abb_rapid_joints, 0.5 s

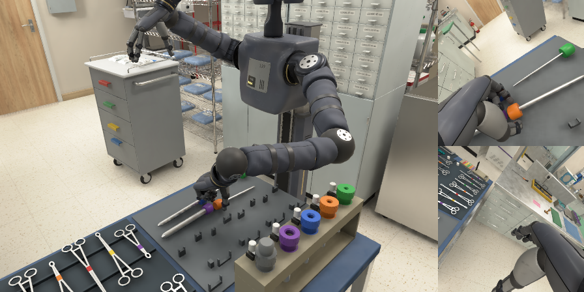R joints 120 14 -79 81 82 -98 67, 540 6 393, 0 0 -100, 100 0 0, 96, tips 15 -12 123, 21 106 124, 4 106 125, -13 107 122, -28 104 102. L joints 54 52 -46 75 103 -90 -65, 528 314 29, -14 -2 -99, -12 99 0, 21, tips 15 -21 124, 15 -72 126, 6 -44 74, -10 -40 66, -21 -39 59. Torso joints 653. Base. Camera 924 927 590, -49 -74 -46, -83 56 -3
T_ROB_R: MoveAbsJ [120.5,13.6,-79.3,81.4,82.3,-98.0,66.7], vmax, fine, tool0;
T_ROB_R: g_MoveTo 96.0;
T_ROB_R: Set_thumb [14.9,-12.0,123.1];
T_ROB_R: Set_index [21.1,105.6,124.2];
T_ROB_R: Set_middle [3.9,106.3,125.3];
T_ROB_R: Set_ring [-12.5,106.7,121.6];
T_ROB_R: Set_little [-28.1,104.4,102.2];
T_ROB_L: MoveAbsJ [54.3,51.8,-46.3,74.9,102.8,-90.0,-65.0], vmax, fine, tool0;
T_ROB_L: g_MoveTo 21.3;
T_ROB_L: Set_thumb [14.8,-21.5,124.1];
T_ROB_L: Set_index [15.0,-72.1,125.6];
T_ROB_L: Set_middle [6.5,-43.5,73.9];
T_ROB_L: Set_ring [-10.0,-40.3,65.6];
T_ROB_L: Set_little [-21.4,-38.9,59.3];
Set_torso [653.3];
Set_base [0.0,0.0,0.0];

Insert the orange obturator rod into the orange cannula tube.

T_ROB_L: MoveAbsJ [53.9,51.7,-46.4,74.9,102.7,-89.6,-65.2], vmax, fine, tool0;
T_ROB_L: g_MoveTo 0.0;
T_ROB_L: Set_thumb [14.9,-29.2,124.2];
T_ROB_L: Set_index [15.1,-62.0,125.7];
T_ROB_L: Set_middle [6.4,-43.5,74.1];
T_ROB_L: Set_ring [-10.0,-40.4,65.1];
T_ROB_L: Set_little [-20.5,-38.8,59.6];
